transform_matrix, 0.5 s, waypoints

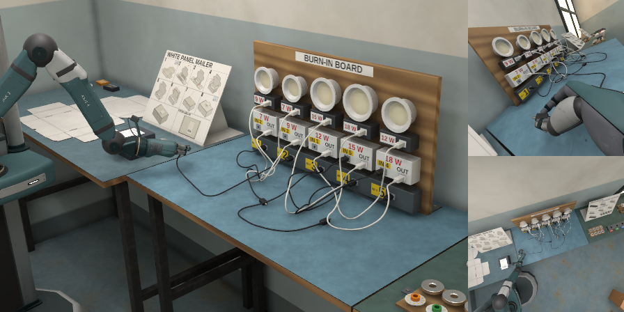R 379 539 59, -8 93 -36, 100 9 0, 3, tips 15 34 125, 16 59 125, 7 45 63. Base. Camera 1855 -698 802, -66 65 -38, 72 69 -5
matrix: -0.030 0.996 -0.081 0.379 0.359 0.087 0.929 0.539 0.933 -0.001 -0.361 0.059; gripper: 0.003; thumb: 0.015 0.034 0.125; index: 0.016 0.059 0.125; middle: 0.007 0.045 0.063
base: 0.000 0.000 0.000

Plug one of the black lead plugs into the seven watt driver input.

matrix: 0.255 0.956 -0.145 0.508 0.606 -0.041 0.795 0.653 0.754 -0.291 -0.589 0.113; gripper: 0.000; thumb: 0.017 0.054 0.118; index: 0.019 0.040 0.118
